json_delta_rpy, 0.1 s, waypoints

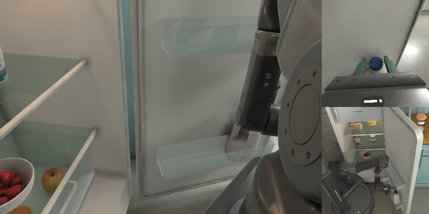R 309 -473 68, 55 -72 -42, -79 -61 0, 51. Camera 92 201 469, 58 -61 -54, -71 -70 3

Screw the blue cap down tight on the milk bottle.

{"arm": {"position": {"x": -0.2, "y": 0.4, "z": 0.1}, "rotation": {"roll": 0.1, "pitch": 0.0, "yaw": 18.5}}}
